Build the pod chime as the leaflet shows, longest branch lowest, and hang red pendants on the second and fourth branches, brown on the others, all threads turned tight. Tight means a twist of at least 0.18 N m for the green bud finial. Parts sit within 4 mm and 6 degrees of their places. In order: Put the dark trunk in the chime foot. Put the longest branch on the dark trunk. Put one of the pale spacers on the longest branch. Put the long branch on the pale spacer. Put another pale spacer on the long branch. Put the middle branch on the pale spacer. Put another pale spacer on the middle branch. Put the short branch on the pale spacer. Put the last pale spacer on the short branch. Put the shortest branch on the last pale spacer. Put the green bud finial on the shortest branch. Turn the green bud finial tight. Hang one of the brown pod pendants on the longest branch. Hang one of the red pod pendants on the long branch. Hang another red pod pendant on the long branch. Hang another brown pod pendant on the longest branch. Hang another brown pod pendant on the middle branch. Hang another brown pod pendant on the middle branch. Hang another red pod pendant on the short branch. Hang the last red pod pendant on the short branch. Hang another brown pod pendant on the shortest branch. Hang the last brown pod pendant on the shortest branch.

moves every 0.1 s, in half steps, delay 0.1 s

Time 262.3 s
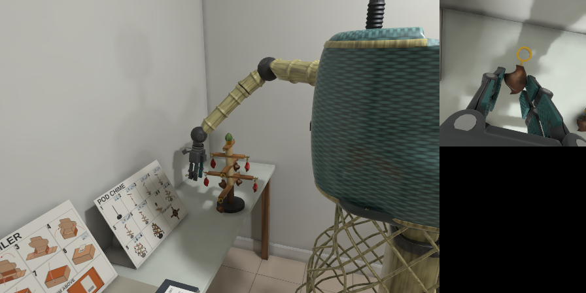C519 R465667638484599500538506592038e570532650

R584418502495438516500
R583420504494438518500
R583422504494438518500
R580426502493440519500
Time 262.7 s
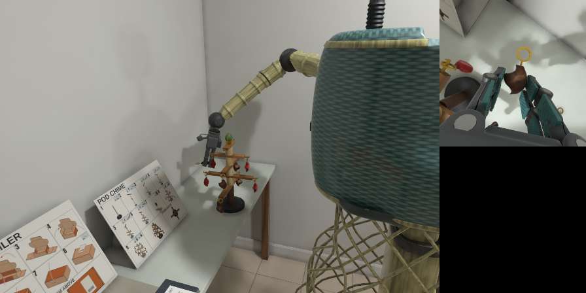C519 R483650639474596488493510599038e601527659

R576428500491440520500
R573430498488442521500
R570432499484442523500
R565438496481444526500
